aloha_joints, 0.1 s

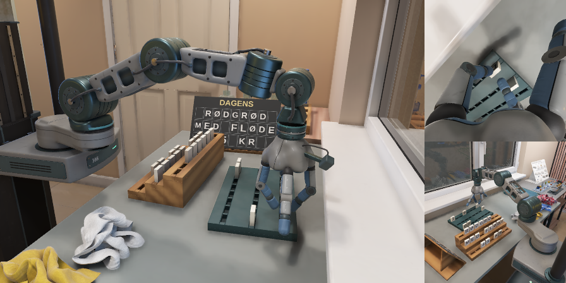R joints 23 -13 59 46 -1 75 170, 733 -152 80, 0 1 -100, -100 -2 0, 19, tips 0 -19 158, 124 0 138, 0 19 158, -124 0 138. Torso joints 524. Base. Camera 718 -806 449, -21 92 -33, 97 23 1
[0.396, -0.224, 1.024, 0.809, -0.017, 1.314, 2.965, 0.12, 0.000, -0.019, 0.158, 0.124, 0.000, 0.138, 0.000, 0.019, 0.158, -0.124, 0.000, 0.138, 0.524, 0.000, 0.000, 0.000]

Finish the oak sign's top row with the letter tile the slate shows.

[0.395, -0.224, 1.025, 0.805, -0.012, 1.314, 2.957, 0.12, 0.000, -0.019, 0.157, 0.124, 0.000, 0.138, 0.000, 0.019, 0.157, -0.124, 0.000, 0.138, 0.524, 0.000, 0.000, 0.000]
